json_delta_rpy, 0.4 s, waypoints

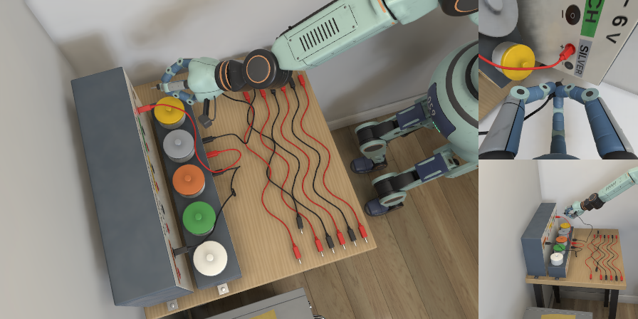R 735 -104 204, 80 -34 -50, 31 -47 82, 3, tips 0 -13 145, 2 1 140, -11 7 145. Camera 668 385 1026, -6 -33 -94, -97 22 -2

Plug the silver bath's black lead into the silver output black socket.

{"arm": {"position": {"x": 23.4, "y": -0.5, "z": -10.2}, "rotation": {"roll": -0.8, "pitch": -0.5, "yaw": -0.1}, "grip": 0.00, "thumb": {"thumb_x": -1.0, "thumb_y": 9.4, "thumb_z": -4.9}, "index": {"index_x": 2.0, "index_y": 1.0, "index_z": 2.0}, "middle": {"middle_x": 8.5, "middle_y": -12.0, "middle_z": -7.0}}}
